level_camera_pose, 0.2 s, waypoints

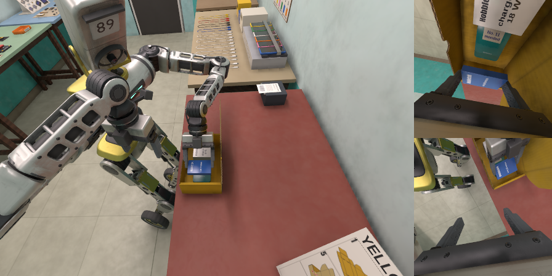R -210 429 323, 0 100 0, 97 0 -24, 89. L -70 630 397, -2 83 -56, 100 0 -3, 87. Base. Camera 731, -5 77 64, 100 7 0
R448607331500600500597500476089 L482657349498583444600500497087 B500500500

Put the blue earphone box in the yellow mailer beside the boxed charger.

R448607331500600500597500475089 L484666349498583444600500497078
